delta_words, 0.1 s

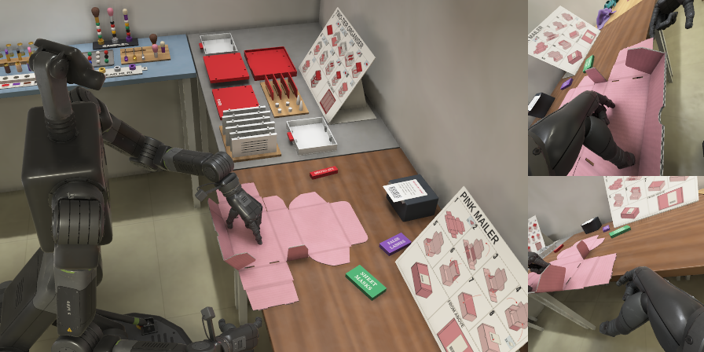R -49 1294 940, -11 56 82, 99 4 11, 53, tips 15 0 125, 15 94 126, 6 43 74, -10 40 66, -21 39 60. L -42 1274 1240, 1 100 0, -81 1 59, 66, tips 16 10 122, 16 -99 125, 6 -44 74, -10 -40 66, -21 -39 60. Base. Camera 2088, 1 65 76, 100 -1 0

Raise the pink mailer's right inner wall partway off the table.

R down 2 tipaway 0 open 1t500500500i500500500m500500500r500500500l500500500 L left 2 down 7 tipleft 1 close 15t502498501i501508502m500500500r500500500l500500500 B500500500
